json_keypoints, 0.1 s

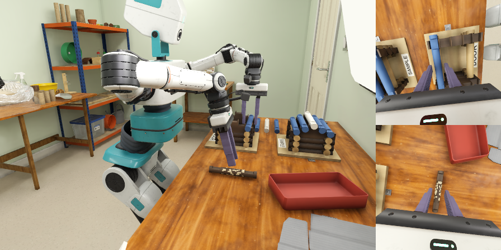R 418 -271 60, 26 0 -97, -3 -100 -1, 40. L 457 51 102, 0 0 -100, -100 3 0, 40. Base. Camera 489 -1011 404, -28 92 -29, 96 28 -2
{"right": {"points": [387.5, -270.7, 175.5, 419.0, -240.8, 59.7, 417.4, -301.0, 59.3]}, "left": {"points": [456.9, 51.1, 222.1, 426.8, 51.9, 102.1, 486.7, 49.9, 102.1]}, "base": [0.0, 0.0, 0.000]}

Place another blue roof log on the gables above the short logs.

{"right": {"points": [387.4, -270.4, 175.6, 418.9, -240.6, 59.7, 417.1, -300.8, 59.4]}, "left": {"points": [457.1, 52.1, 238.1, 427.0, 52.9, 118.1, 486.9, 50.8, 118.1]}}
